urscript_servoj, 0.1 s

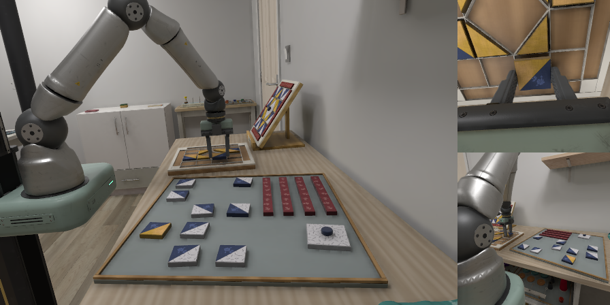R joints -5 38 32 104 -27 45 -40, 491 246 48, 0 0 -100, 100 0 0, 51. Torso joints 471. Base. Camera 502 -781 337, 2 96 -27, 100 -4 -7
servoj([-0.0814, 0.6675, 0.5520, 1.8161, -0.4720, 0.7890, -0.6911])
rq_move(137)
set_torso([0.471])
set_base([0.000, 0.000, 0.0000])

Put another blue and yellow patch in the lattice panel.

servoj([-0.0830, 0.6721, 0.5473, 1.8207, -0.4757, 0.7794, -0.6875])
rq_move(142)
